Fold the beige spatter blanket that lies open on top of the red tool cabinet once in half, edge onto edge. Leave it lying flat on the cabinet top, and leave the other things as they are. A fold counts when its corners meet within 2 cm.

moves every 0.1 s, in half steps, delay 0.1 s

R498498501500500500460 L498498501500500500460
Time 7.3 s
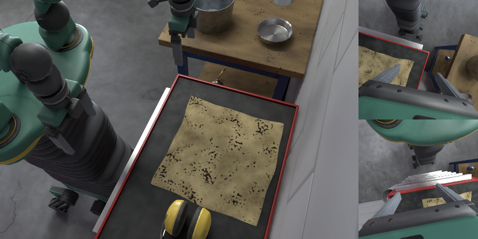C559 R427673349500600500533500595110e353584365 L496680424500600500533500594110e423593444

R503498501500496500460 L497498499500506500460
R507500501500488500460 L495498496500514500460
R519504501500474500460 L490498489500528500460
R531508504500460500460 L486500482500542500460
R541512505500450500467 L486502478500554500464
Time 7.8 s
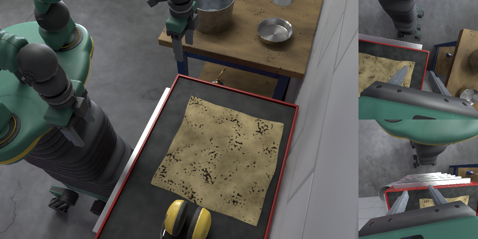C559 R430674349500600500519500598056e355584364 L495680422500600500547500589059e422593444

R546512505499444498500 L486504478500558500500
R548512504499444498500 L485504476500560500500
R546512505502444499500 L483504477500560500500
R544512506502444499500 L483502477500560500500
R544512506499444498500 L483502477500560500500
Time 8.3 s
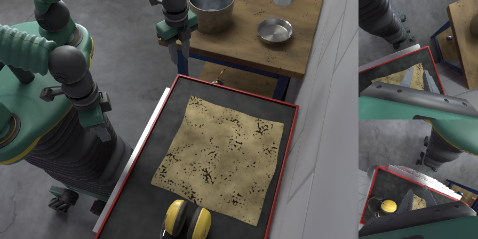C559 R443678350499600500469499595030e368585360 L492682416500600500586500552030e422593444

R545512503499444498500 L483502477500560500500
R545512503499444498500 L483502477500560500500
R546512505501444497500 L483504477500560500500
R546510505502444499500 L483504477498560501500
R540510504500448500500 L486502478497556499500
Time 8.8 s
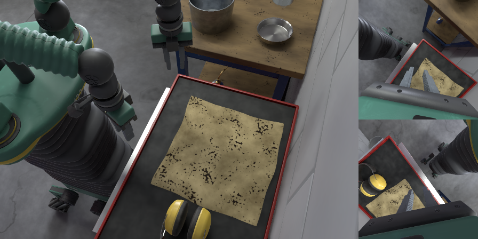C559 R456682352500600500426499567030e380588357 L488683410500600500600500498030e421593444

R537510505499454498500 L488502481499550498500
R528506506499464498500 L488500486500538500500
R517502502499476498500 L491498491500524500500
R507500501499488498500 L494498497500512500500
hold
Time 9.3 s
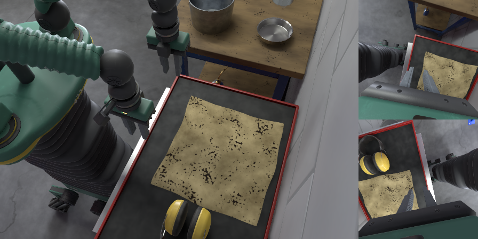C559 R464684352500600500408500538030e389592354 L486684406500600500593500463030e421592444

hold
hold
hold
L497496499
R496494500 L496494500
hold
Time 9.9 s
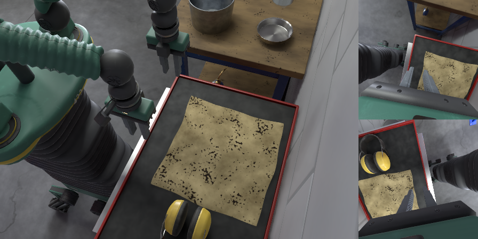C559 R464684352500600500407500538030e389592354 L486684406500600500593500463030e421592444

hold
hold
hold
R498498501 B502500499
B511500495
B526499489
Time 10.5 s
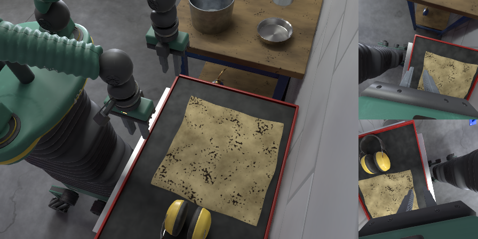C559 R464684352500600499408500538030e390592354 L486684406500600500593500462030e423592443

B536498485
B536498485
B526499489
B512500495
hold
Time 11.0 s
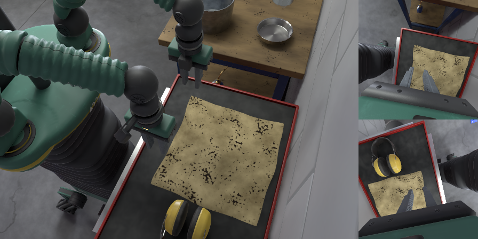C559 R478685340499600500409499542030e401592347 L502685393499600500591501458030e437593435

hold
hold
hold
hold
hold
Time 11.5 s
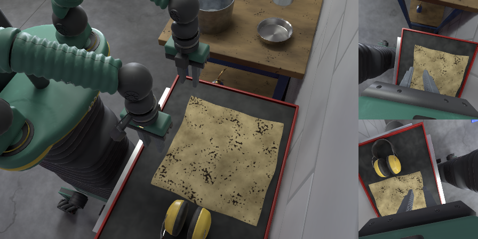C559 R475684342500600499409501542030e401592347 L499684394500600500591500458030e437592435

hold
hold
hold
R499512503 L498512504
R501532506 L499532505
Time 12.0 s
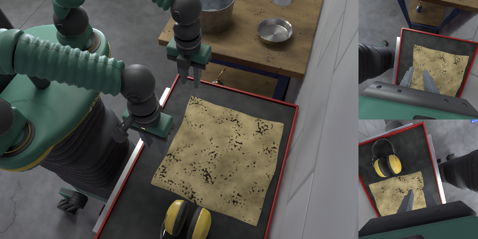C559 R475684341500600499409500542030e401592347 L500684394500600500591500458030e437592435

R500560512500498500500 L496560509500498500500
R499584517 L490584515
R498598520500498500500 L490598518500498500500
R498602520 L490600515
R499602517502496499500 L491600512499498498500
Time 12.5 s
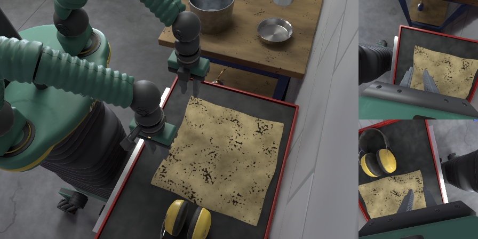C559 R476702344500600500409500541030e407596346 L499702396499600500591501459030e442595434

R496596514 L493598511
R496582509499498498500 L493582509499498498500
R497566506499498498500 L494564506
R498544504 L495542503
R497524502 L497524502
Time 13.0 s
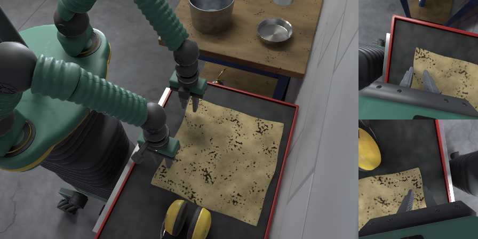C559 R476726348499600500408500539030e419604345 L497726399499600500592500461030e452602430

R497508502 L498510501502498499500
hold
R497498499
hold
hold
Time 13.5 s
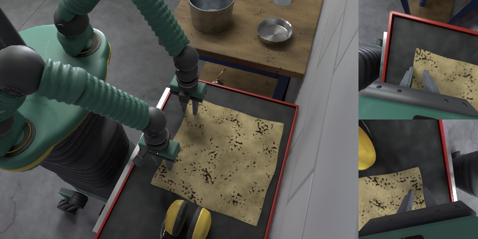C559 R476730348500600500408500539030e421606345 L497730399500600500592500461030e453604429

hold
R498498501 L497500499
R500502500 L497504499
R499506498 L497506499
R499508498 L497506499
R497506499 L499504498
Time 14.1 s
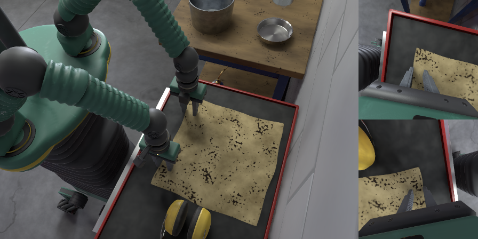C559 R476731348500600500408500539030e421606344 L497731399500600500592500462030e454604429

R498504501 L497504499
R498506501 L498504501
hold
hold
R498504501500500500490 L500504500500500500490
R500504500500500500490 L502506499500500500490
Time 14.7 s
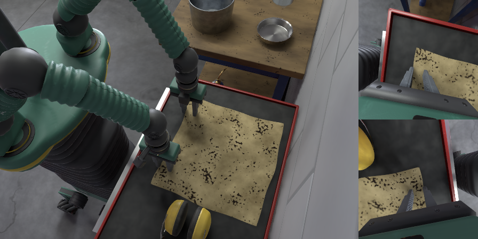C559 R476732348500600500408500539030e422607344 L497732399500600500592500462030e454605428

R502506499500500500490 L503504498500500500490
R505506497500500500493 L505504497
R507506496500500500490 L505506497500500500490
R505506497500500500494 L505506497500500500494
R505506497500500500495 L505506497500502500495
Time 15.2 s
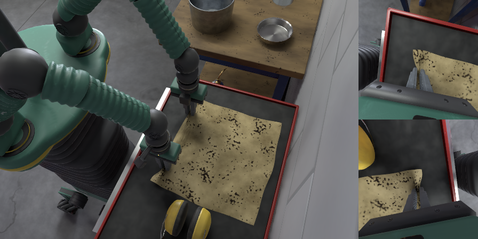C559 R477732348500600500408500539011e423607344 L498732399500600501592500462010e455606428

R505506497 L506506499
hold
hold
L502504499
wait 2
R505496497499500498500 L503496498499500498500
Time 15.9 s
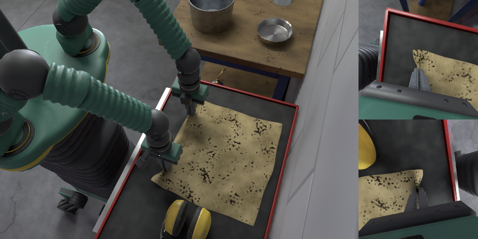C559 R477732347500600500408500539007e423608344 L499732398500600501592500461003e456606428

R507482496498500497500 L508482498498500497500
R512458493497500495500 L513458495497500495500
R517436493497500490500 L515434494495500491500
R524420490496500489500 L524420490496500489500
R533416485496500489500 L535414484496500489500
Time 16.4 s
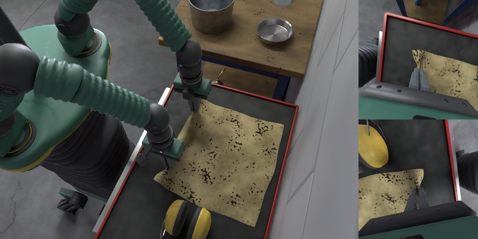C559 R481722345505600498408505539007e419604345 L503722397505600498592495461003e451602430

R550420478495500487500 L550420478495500487500
R560430472495500487500 L561428473495500487500
R569444468494500490500 L570442470496500489500
R576456467494502490500 L578456468496500489500
R582476465495500487500 L584474464495500487500
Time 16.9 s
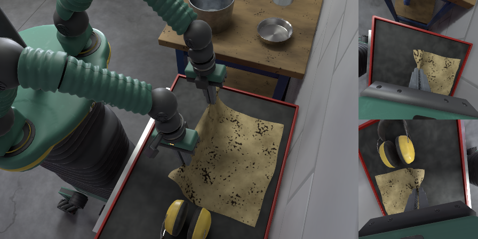C559 R499703338516598493409518538007e417602345 L520703389516598493591482462003e450600431

R585492463495500487500 L585492463495500487500
R584512462495500487500 L585512463495500487500
R581528464494500485500 L584528464494500485500
R576542467494500485500 L577542466494500485500
R569552471494500485500 L570554470494500485500
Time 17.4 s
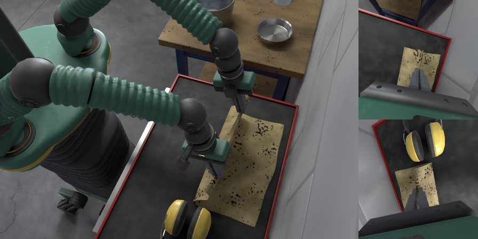C559 R521708328527596488412529537007e429615342 L543707380527596488588471463003e461613425

R561562473494500485500 L563564472494500485500
R556568476495500487500 L556570476494500485500
R546568480495500487500 L546568480495500487500
R535562484496500489500 L535560484496500489500
R520544491497500490500 L520544491497500490500
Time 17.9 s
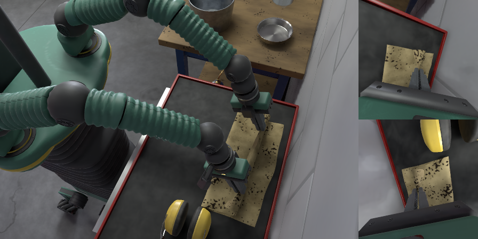C559 R534724323536592484415539536007e437628341 L557723374536592485585461464003e469626421

R509526495 L509526495
R502510499 L502510499498500497500
R498500501499500498500
hold
hold
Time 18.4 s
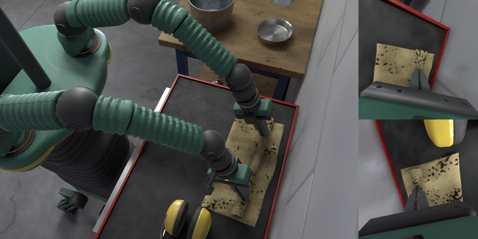C559 R537729322539591483417542535007e439634341 L559729373539590483583457465003e471632420

R496498500500500500507 L498498501500500500511
hold
R497498499
hold
hold
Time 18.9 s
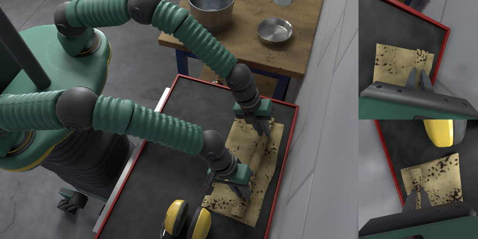C559 R537729322539591483417542535014e439634341 L559729373539591483583457465014e471632420

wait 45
R498494501500500500516 L497494499500500500516
R505488497 L505488497
R515478494500500500526 L515478494500500500523
R518466492 L517466493
R514454492501500497512 L515454494500500500513
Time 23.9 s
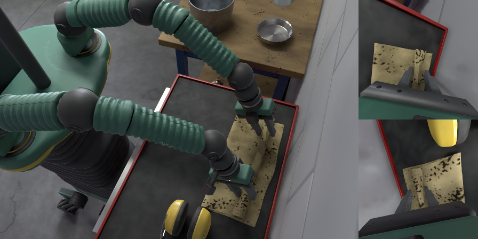C559 R539727321538591483416542535044e440635341 L561727372539591483583458465043e472633420

R499438487 L509436507
R483420480500500500510 L502420522499500498509
R465410472 L495410543
R451410464500500500510 L492410561500500500510
R437418453 L488418574
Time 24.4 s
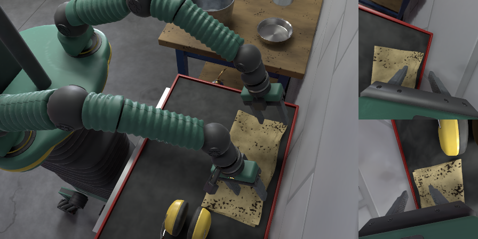C559 R538710316539591483417542535066e436627339 L564710376539590483583457465066e470626424

R429428451500500500504 L486428583500500500504
R428444457 L482444580
R431458466 L479456571
R448472475 L481470551
R468482484 L488482530
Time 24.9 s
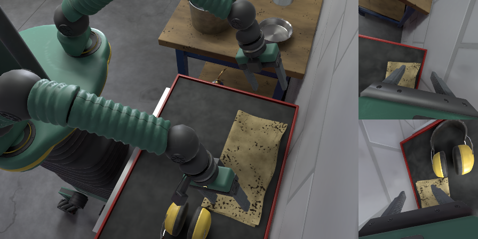C559 R521694305540590483417543535080e420609334 L560693396540590483583457465080e463611437

R486492492 L495492515
hold
hold
hold
hold
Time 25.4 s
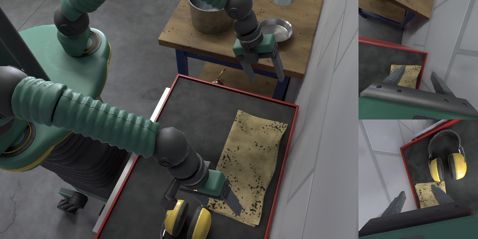C559 R517692303539590483417543535080e417606333 L559691400539590483583457465080e461609439

hold
hold
hold
hold
hold
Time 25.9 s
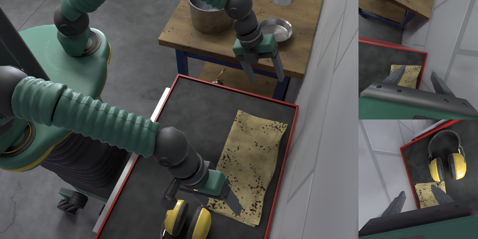C559 R517692303539590483417543535080e417606333 L559691400539590483583457465080e461609439

hold
hold
hold
hold
hold
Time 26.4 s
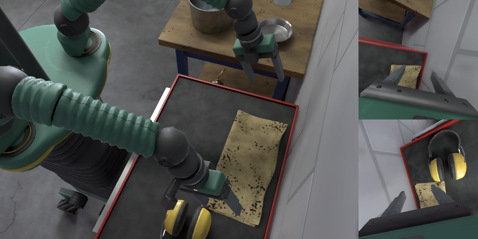C559 R517692303539590483417543535080e417606333 L559691400539590483583457465080e461609439

done
